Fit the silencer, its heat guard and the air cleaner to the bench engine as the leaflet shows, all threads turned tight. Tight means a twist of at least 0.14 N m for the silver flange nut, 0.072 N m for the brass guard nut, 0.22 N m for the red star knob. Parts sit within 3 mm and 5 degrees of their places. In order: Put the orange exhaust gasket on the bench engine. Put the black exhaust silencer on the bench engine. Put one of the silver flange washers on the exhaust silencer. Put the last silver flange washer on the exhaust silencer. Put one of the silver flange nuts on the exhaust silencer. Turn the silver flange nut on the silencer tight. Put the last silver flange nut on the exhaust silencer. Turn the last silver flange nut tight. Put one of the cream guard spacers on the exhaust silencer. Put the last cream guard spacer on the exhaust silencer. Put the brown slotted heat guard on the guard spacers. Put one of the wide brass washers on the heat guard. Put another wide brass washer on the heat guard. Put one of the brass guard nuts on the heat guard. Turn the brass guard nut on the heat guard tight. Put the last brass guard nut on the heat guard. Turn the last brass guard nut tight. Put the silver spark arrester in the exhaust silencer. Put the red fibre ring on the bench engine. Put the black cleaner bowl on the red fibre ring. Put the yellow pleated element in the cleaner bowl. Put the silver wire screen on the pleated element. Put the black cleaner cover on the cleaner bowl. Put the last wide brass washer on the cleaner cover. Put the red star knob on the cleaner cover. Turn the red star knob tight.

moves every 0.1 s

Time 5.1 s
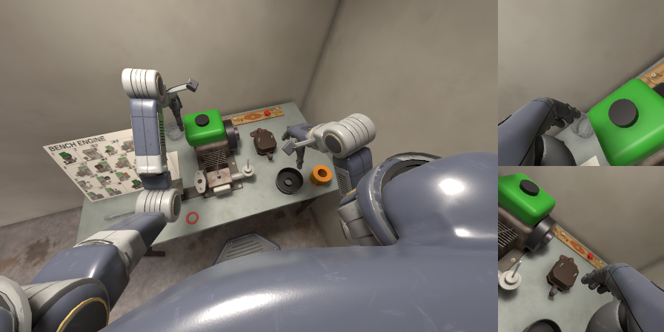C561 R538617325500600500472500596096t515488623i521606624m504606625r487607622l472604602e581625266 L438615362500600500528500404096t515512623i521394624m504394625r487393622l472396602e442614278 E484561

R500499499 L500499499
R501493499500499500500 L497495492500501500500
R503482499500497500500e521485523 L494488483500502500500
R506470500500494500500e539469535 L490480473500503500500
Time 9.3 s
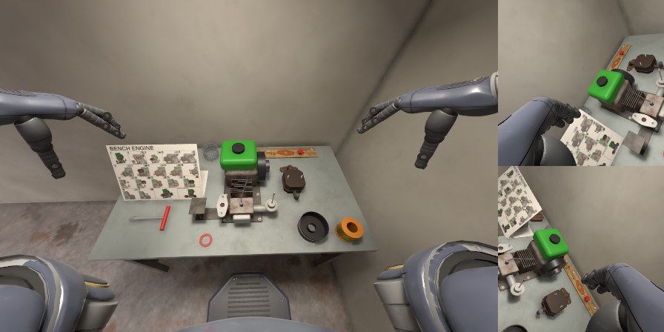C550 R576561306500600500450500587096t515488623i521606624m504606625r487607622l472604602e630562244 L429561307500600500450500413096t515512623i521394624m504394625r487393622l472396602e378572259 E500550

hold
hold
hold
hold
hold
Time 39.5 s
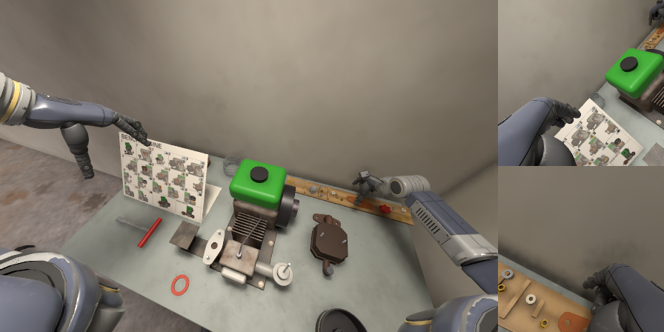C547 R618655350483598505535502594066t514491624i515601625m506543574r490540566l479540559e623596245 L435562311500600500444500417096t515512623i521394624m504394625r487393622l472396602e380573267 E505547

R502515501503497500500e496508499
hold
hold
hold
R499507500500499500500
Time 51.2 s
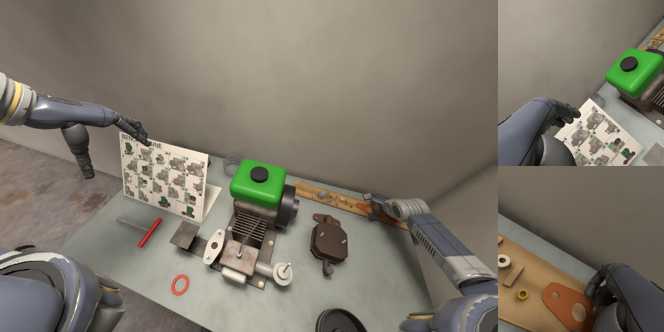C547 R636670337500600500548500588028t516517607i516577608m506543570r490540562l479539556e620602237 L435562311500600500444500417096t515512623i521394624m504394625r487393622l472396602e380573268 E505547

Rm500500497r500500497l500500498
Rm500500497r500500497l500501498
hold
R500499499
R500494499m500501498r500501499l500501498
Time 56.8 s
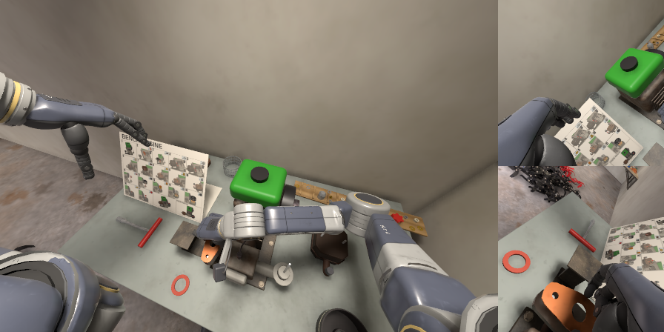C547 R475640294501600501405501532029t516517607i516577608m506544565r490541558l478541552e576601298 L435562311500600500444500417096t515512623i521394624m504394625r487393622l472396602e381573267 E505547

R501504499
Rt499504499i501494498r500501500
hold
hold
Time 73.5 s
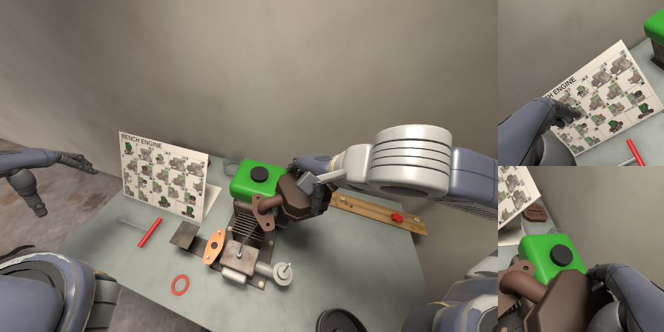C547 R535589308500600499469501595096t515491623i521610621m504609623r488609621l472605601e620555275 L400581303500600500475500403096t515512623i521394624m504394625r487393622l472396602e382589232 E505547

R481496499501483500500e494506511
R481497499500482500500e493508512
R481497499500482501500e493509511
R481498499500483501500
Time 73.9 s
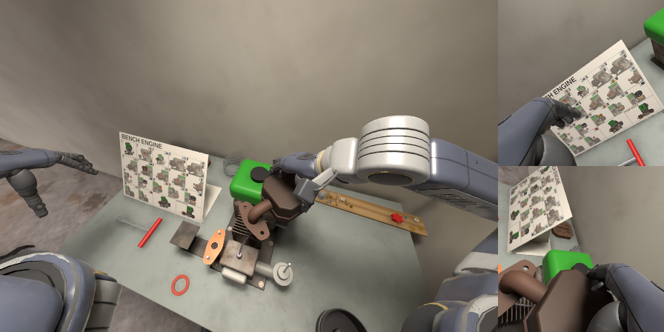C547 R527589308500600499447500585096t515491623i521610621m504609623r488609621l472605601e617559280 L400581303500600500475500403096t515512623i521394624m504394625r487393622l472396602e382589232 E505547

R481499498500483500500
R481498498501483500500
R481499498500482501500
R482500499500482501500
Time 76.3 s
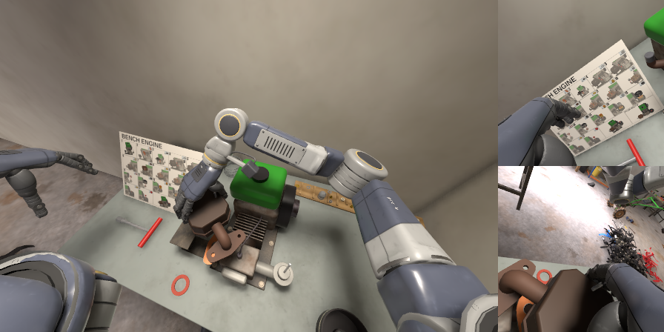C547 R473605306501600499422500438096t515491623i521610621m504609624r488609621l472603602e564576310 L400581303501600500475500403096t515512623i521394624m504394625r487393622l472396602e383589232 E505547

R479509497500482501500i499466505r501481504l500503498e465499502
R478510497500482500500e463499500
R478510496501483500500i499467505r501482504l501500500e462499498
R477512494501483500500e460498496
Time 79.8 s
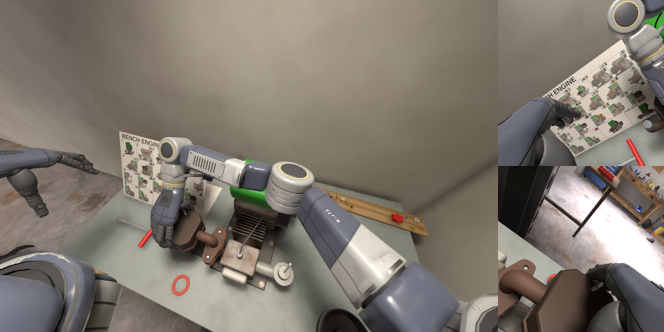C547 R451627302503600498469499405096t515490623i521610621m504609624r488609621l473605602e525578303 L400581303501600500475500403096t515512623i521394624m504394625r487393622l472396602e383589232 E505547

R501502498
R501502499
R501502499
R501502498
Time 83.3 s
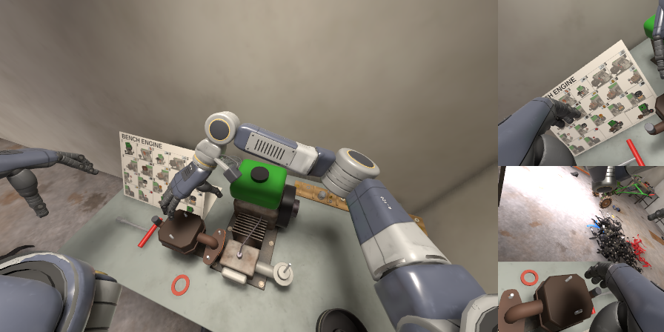C547 R466606307500600498412499452096t517478618i521615619m504616620r488616616l472613596e563575310 L400581303501600500475500403096t515512623i521394624m504394625r487393622l472396602e383589232 E505547

R527491507501532500500
R527492508501532500500
R528493508500532500500e536488491
R528494508500531500500e533485490
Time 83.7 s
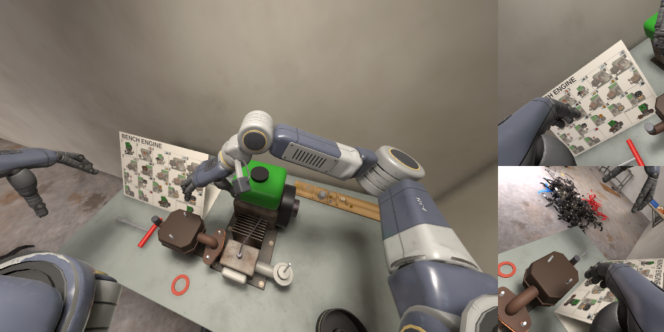C547 R479602312499600499400499505096t517478618i521615619m504616620r488616616l472613596e580571307 L400581303501600500475500403096t515512623i521394624m504394625r487393622l472396602e382589232 E505547

R529496508500531499500
R530497509500532499500
R532499510500532500500
R533501510500531500500e522488489
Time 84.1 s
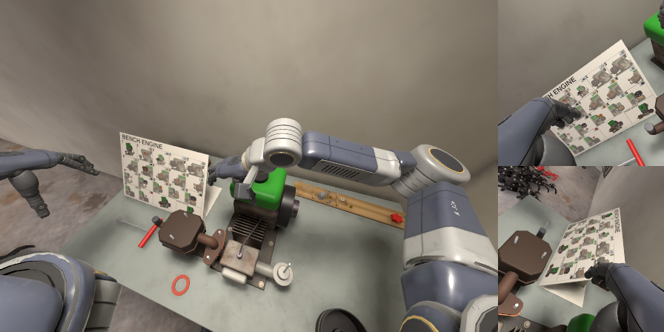C547 R492602317499600500414500552096t517478618i521615619m504616620r488616616l472613596e592567302 L400582303501600500475500403096t515512623i521394624m504394625r487393622l472396602e383590232 E505547

R531507509500528500500
R526511508500523499500
R515507504500513499500
hold
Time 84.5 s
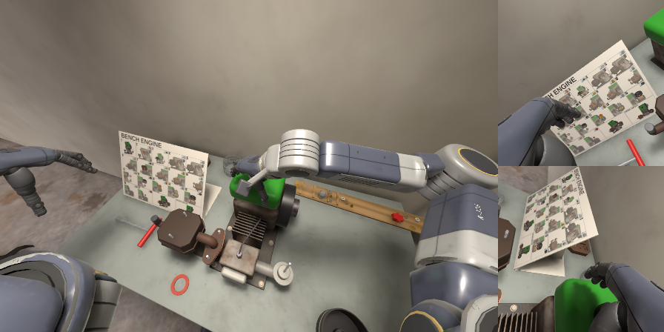C547 R503603320500600500436500577096t517478618i521615619m504616620r488616616l472613596e598563299 L400580303500600500475500403096t515512623i521394624m504394625r487393622l472396602e382588232 E505547

hold
R501500499500500500500
R501500499
Rt500501500i499499501m500493502r500498501
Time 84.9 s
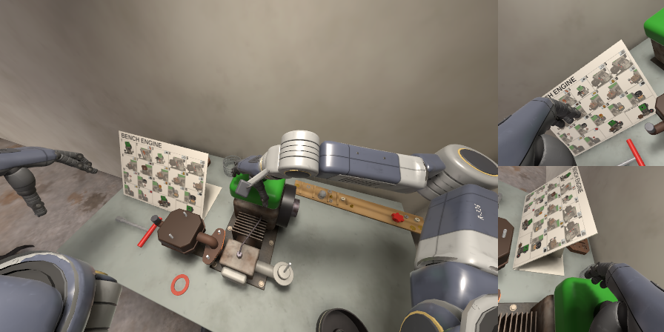C547 R503604320500600500436500577096t517478618i521615619m504615620r488616616l472613596e598563299 L400580303501600500475500403096t515512623i521394624m504394625r487393622l472396602e382589232 E505547

Rt500504502i497496503m500466499r499481503l500492505
Rt500506504i495493504m500441482r500442492l503461511
Rt498509505i495492504m502440460r502429462l506433492
Rt499507504m502463461r503449451l506437463
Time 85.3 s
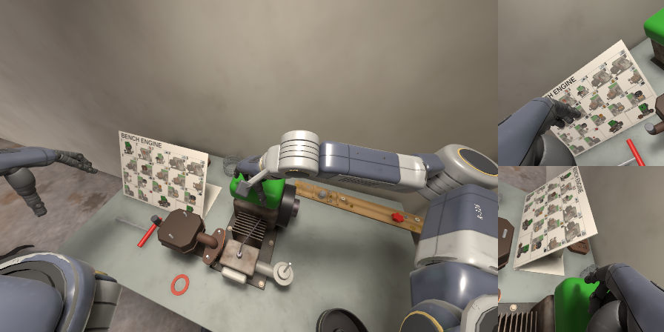C547 R503604320500600500436500577079t516485622i516608623m505551594r489548596l476558601e598563299 L400580303501600500475500403096t515512623i521394624m504394625r487393622l472396602e382589232 E505547

Rr502480459l504465454
Rt500501500m500497492l501492471
Rm500498493l501500493
R502498500t499508501i500496501r500500498l501501497
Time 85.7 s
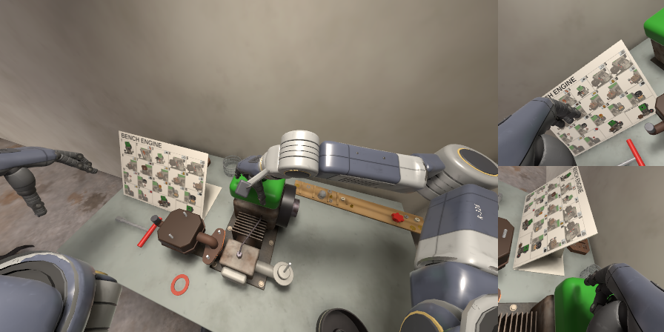C547 R503604320500600500436500577072t516488623i515606624m506544578r490540568l478538562e598563299 L400580303501600500475500403096t515512623i521394624m504394625r487393622l472396602e382589232 E505547

R509492504500501500500t500515501i500488502
R518487509500503500500t500516498r500500499
R529490517500505500500t500514492i500486496l500500499
R538497523500507500500t500514484i499488491e525501479
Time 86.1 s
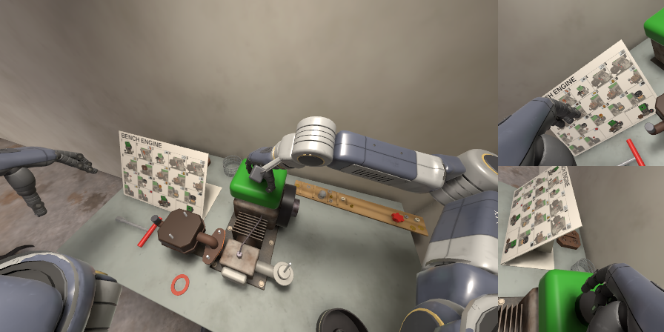C547 R512600327500600500441500581043t516508619i515589624m506543574r490540566l479539560e604563295 L400580303501600500475500403096t515512623i521394624m504394625r487393622l472396602e382589232 E505547

R541504525500508500500t500510486i500487484
R541508525500508500500t501511490i501489486
R540511524500509500500t501510496i502490491
R540513524500510500500i502490497e515509481
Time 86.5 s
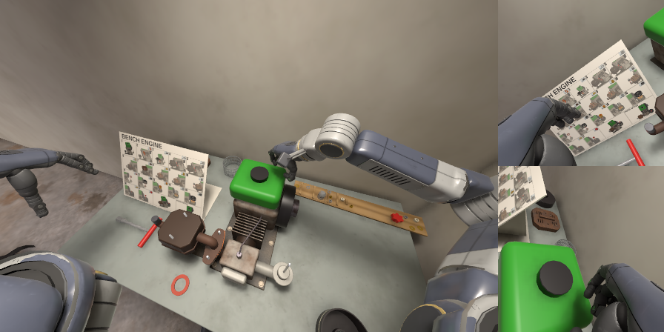C547 R530605338500600499452501588022t517522607i516574608m506543574r490540566l479539560e613567285 L400581303501600500475500403096t515512623i521394624m504394625r487393622l472396602e382589232 E505547

R539516524500510500500t501503499i501494499e512509483
R538519523501510500500i500495500e510512484
R538521523501510500500t500499500i500498500e508512486
R537523522500511500500t499500500e506513488
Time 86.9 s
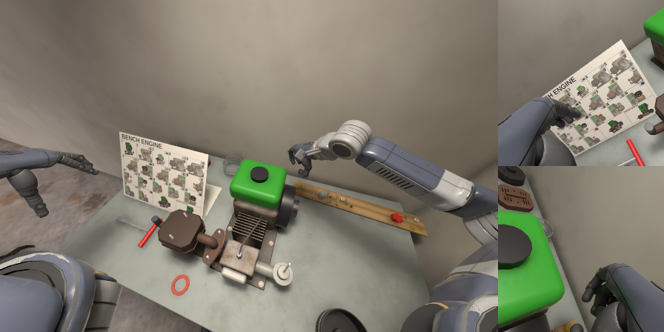C547 R545613348500600500465500593018t517523606i517569608m506543574r490540566l479539560e618572278 L400581303500600500475500403096t515512623i521394624m504394625r487393622l472396602e382590232 E505547

R535525521500511500500i500498500e504514490
R533527520501511500500t500507498i501492497m500500498r500501498l500500498e502514492
R532530520501511499500t500502499i500498499m500501500r500500499l500500499e500514495
R530532519500510499500t501501500i500502500r500500501e499515496
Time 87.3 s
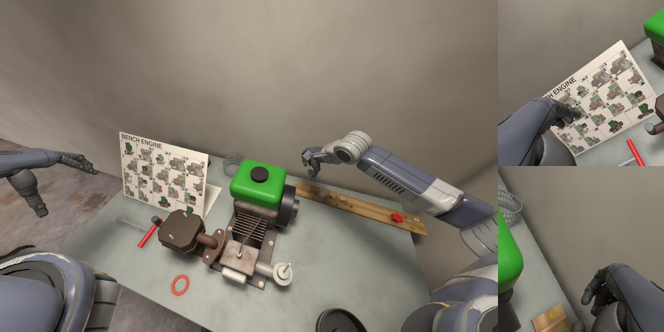C547 R560625357500600500481500598011t517527605i518564606m506543573r490540565l478539559e619578274 L400581303500600500475500403096t515512623i521394624m504394625r487393622l472396602e382589232 E505547

R528535517500510500500r500500501l500500501e497517497
R525538515501509500500m500500501e495519498
R521541512501509500500e494519499
R518543510501509500500
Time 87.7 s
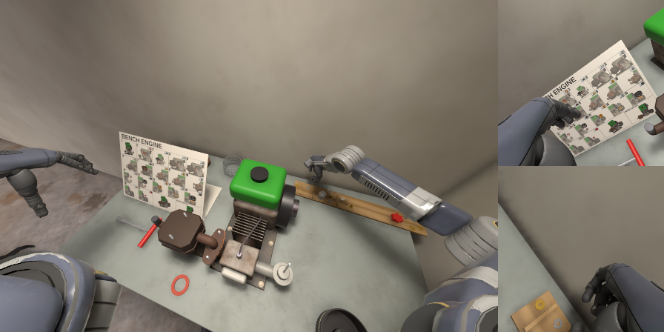C547 R572645365500600500497500600015t517526606i517568607m506544574r490540566l478539560e617586273 L400581303500600500475500403096t515512623i521394624m504394625r487393622l472396602e382589232 E505547

R513543508501508500500
R509541505500506500500
R505534502500505500500
R502526500501504499500e493511501
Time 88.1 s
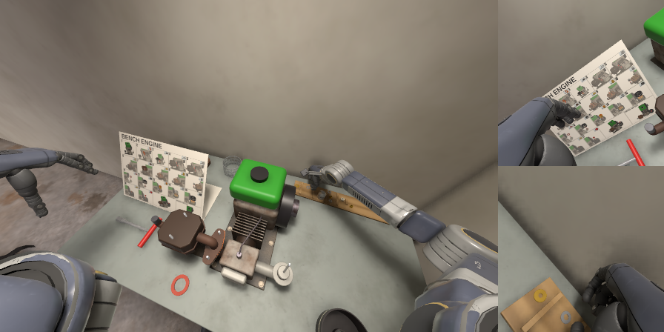C547 R575662367499600499506501600015t517526606i517568607m506544574r490540566l478539560e613596273 L400581303500600500475500403096t515512623i521394624m504394625r487393622l472396602e382589232 E505547

R501514499
hold
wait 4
R500499500
hold
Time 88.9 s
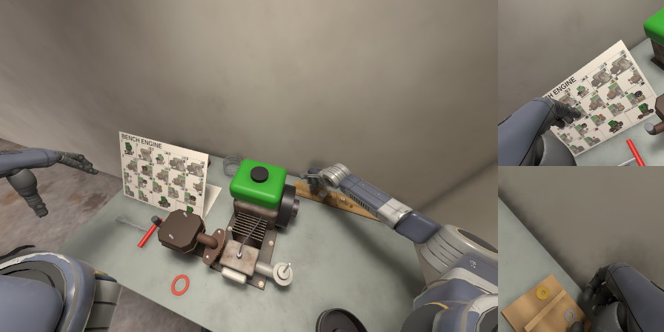C547 R576664367500600500507500600015t517526606i517568607m506544574r490540566l478539560e612597273 L400581303500600500475500403096t515512623i521394624m504394625r487393622l472396602e382589232 E505547

R500499500
hold
hold
R501506500
R501512500500500501500
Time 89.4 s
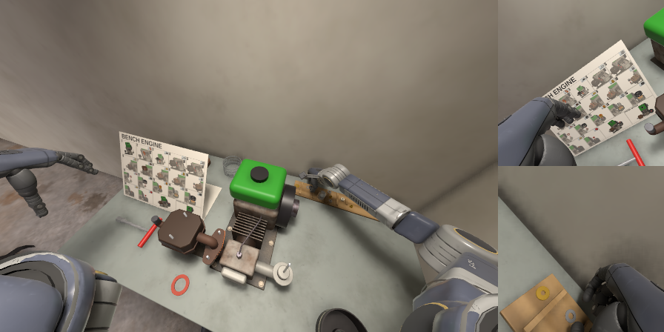C547 R576666368500600500507500600015t517526606i517568607m506544574r490540566l478539560e611597274 L400581303500600500475500403096t515512623i521394624m504394625r487393622l472396602e382589232 E505547

R500513500
R500511499
R500508499
R501506499
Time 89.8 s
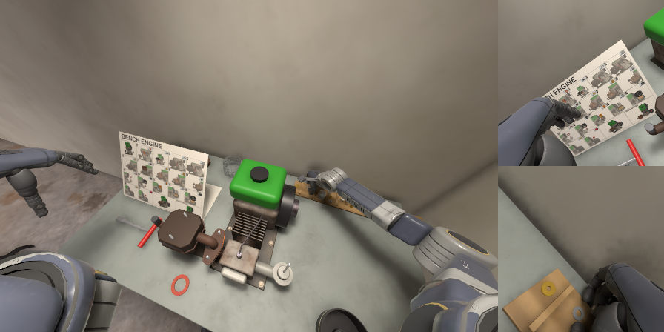C547 R576670368499600500507500600015t517526606i517568607m506544574r490540566l478539560e610600273 L400581303500600500475500403096t515512623i521394624m504394625r487393622l472396602e382589232 E505547

hold
R500501499
Rt500504501i500497501
Rt500505500i500496501
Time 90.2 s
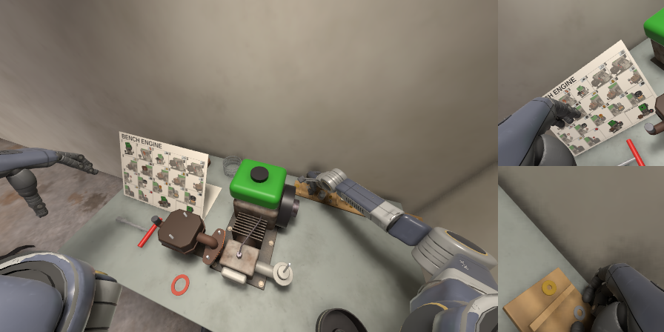C547 R576671368499600500507500600013t517527606i517567607m506544574r490540566l478539560e610600273 L400581303500600500475500403096t515512623i521394624m504394625r487393622l472396602e382589232 E505547

Ri500496501
Ri500495500
Ri500495500
Rt500501500i501495500
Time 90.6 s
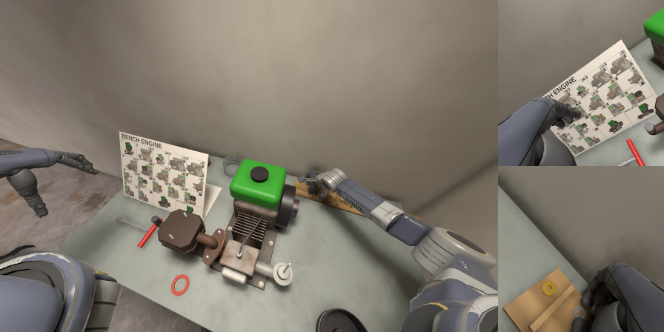C547 R576671368499600500507500600007t517531606i518562607m506544574r490540566l478539560e610600273 L400581303500600500475500403096t515512623i521394624m504394625r487393622l472396602e382589232 E505547

Rt500502500i500495500
Rt500503500i500496500
Rt500504500
Rt500500499i500499500
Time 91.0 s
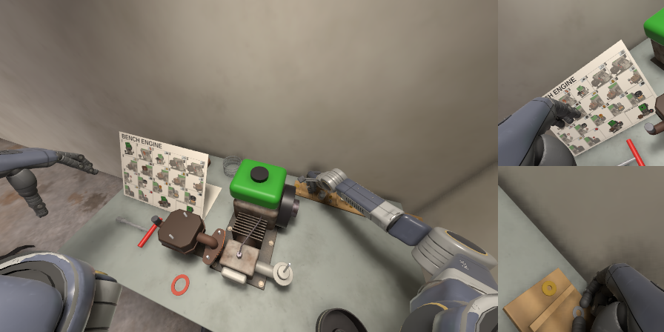C547 R576670368499600500507500600004t517532607i518560608m506544574r490540566l478539560e610600273 L400581303501600500475500403096t515512623i521394624m504394625r487393622l472396602e382589232 E505547

Rt501502498i501497498m500500498r500500498l501500498
Ri501496498m500500497r500500497
Rt501504499m500500497l501500497
Rm500500497r500500497
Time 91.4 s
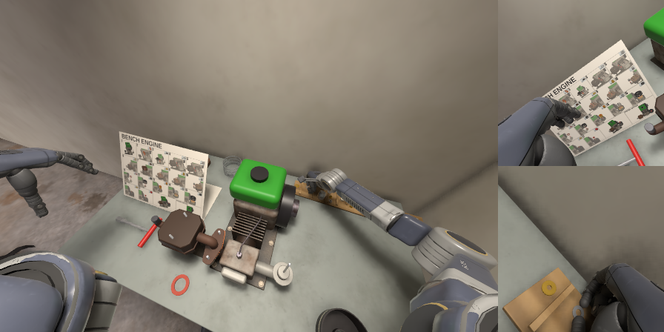C547 R576671368499600500507500600004t518532606i519559607m506544571r490540564l479539557e610600273 L400581303500600500475500403096t515512623i521394624m504394625r487393622l472396602e382589232 E505547

Rm500500497r500500497l501500498
Rt499503498m500500497l500500498
Rm500500497r500500497l500500498
R500499499
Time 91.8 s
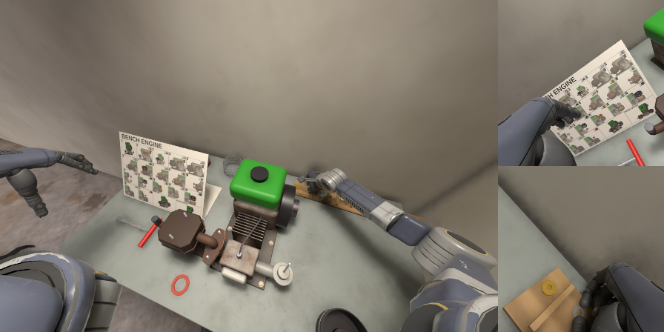C547 R576671368499600500507500600004t518533606i518560608m506544567r490540560l479539555e610600273 L400581303500600500475500403096t515512623i521394624m504394625r487393622l472396602e382589232 E505547

R500492499m500500497r500501498l500501498
R500482499500499500500
R499471498500498500500e509484502
R498462497500497500500t500501499m500501500r500501499l500501499
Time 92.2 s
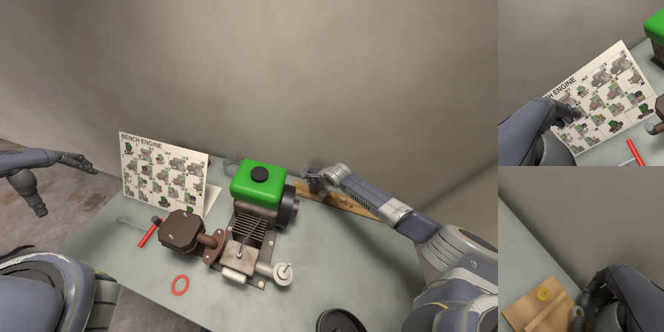C547 R575661367500600500505500600004t518533606i518560608m506544565r490541559l478540553e612597273 L400581303500600500475500403096t515512623i521394624m504394625r487393622l472396602e382589232 E505547

R494456495500495500500i500497499m500500501r500501500l500500501
R490452492500494500500m500500502
R485452489500494500500m500500502r500500501e509477502
R480454486500494500500r500500501e508474504
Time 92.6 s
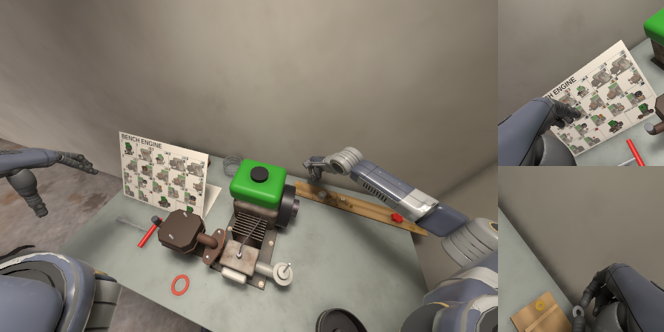C547 R570641364500600500496500600004t518533606i518560608m506544567r490542559l478540554e617588273 L400581303500600500475500403096t515512623i521394624m504394625r487393622l472396602e382589232 E505547

R476457483499493500500e505479504
R473460481499493500500i501496498e503484504
R469464479500492500500t500503499i501495498e501482507
R467468478500492500500m500500499r500500499l501500499
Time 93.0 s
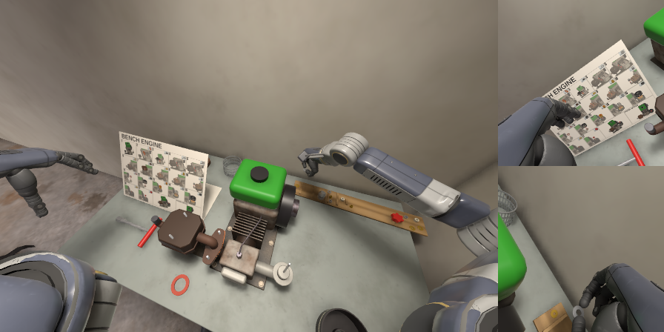C547 R557623355500600500485500599004t518533607i518559608m506544567r490542560l478540554e619579275 L400581303500600500475500403096t515512623i521394624m504394625r487393622l472396602e382589232 E505547

R465471476500492500500
R463475474499492500500t500504498m500500498r499501498l500501499
R462478474499492500500t500503498e492488515
R461481473500491500500t500504498e490489516
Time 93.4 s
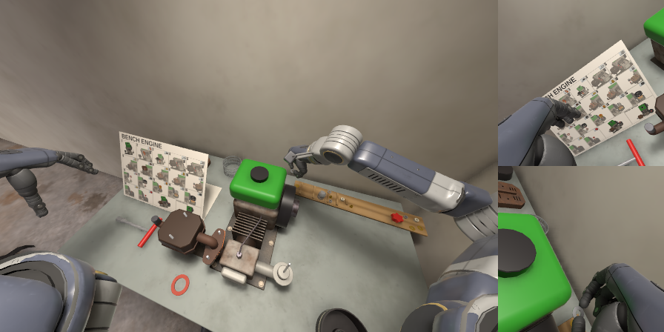C547 R540613344501600500473500596004t518532607i518559608m506544565r490542558l478541553e616573280 L400581303500600500475500403096t515512623i521394624m504394625r487393622l472396602e382589232 E505547

R460484472500491500500t500503498e488489518
R459488472500492501500e485491520
R458491472500492501500m500500501e481493522
R458493471499491500500e477493524
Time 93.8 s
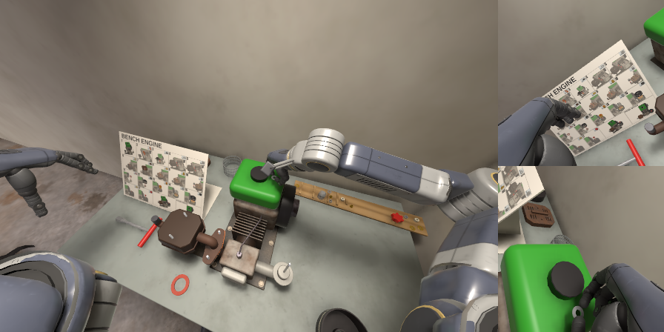C547 R521608332500600500460500592004t518532607i518559608m506544565r489542558l478541553e610569289 L400580303500600500475500403096t515512623i521394624m504394625r487393622l472396602e382589232 E505547

R458497471499491500500r500500501l501499500
R458501471500492500500
R458504471500492500500t500502498i501497498m500500501r500499501l501499501
R458508471500492501500r500499501e463499522
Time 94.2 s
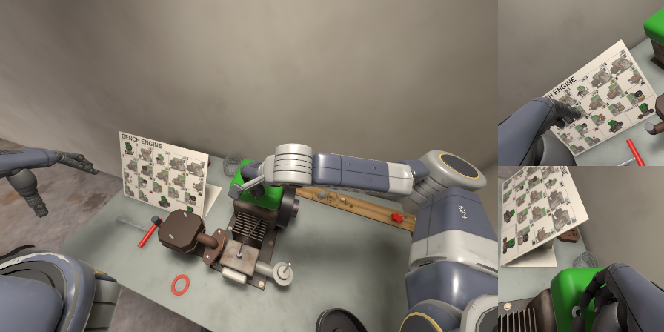C547 R502609319501600500449501586004t518533607i519559608m506544566r490542559l479540553e596568300 L400581303500600500475500403096t515512623i521394624m504394625r487393622l472396602e382589232 E505547

R460513471500493501500m500500502l500500501
R462517473500493500500r500500501l500500501
R464524475500493500500
R468530477500494500500
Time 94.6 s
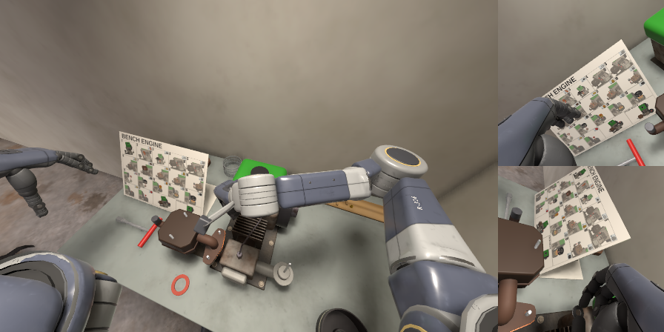C547 R485618308501600499440501580004t518533606i519560608m506544568r490542560l478540554e579571308 L400581303501600500475500403096t515512623i521394624m504394625r487393622l472396602e382589232 E505547

R475536481500495501500e473518504
R483538487500495501500e484519500
R491534492500496501500e492517498
R497526496500497501500i500495498
